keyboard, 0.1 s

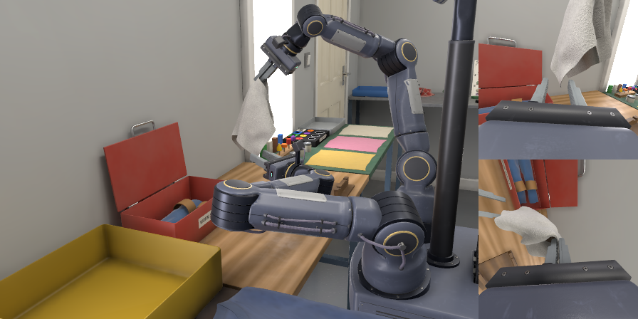R 56 143 1327, -63 71 33, -63 -71 33, 3. L 48 357 1249, -64 -17 75, 76 0 65, 39. Camera 560, -1 28 96, 100 4 0

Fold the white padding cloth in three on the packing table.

R> z2 L> a3 r1 w4
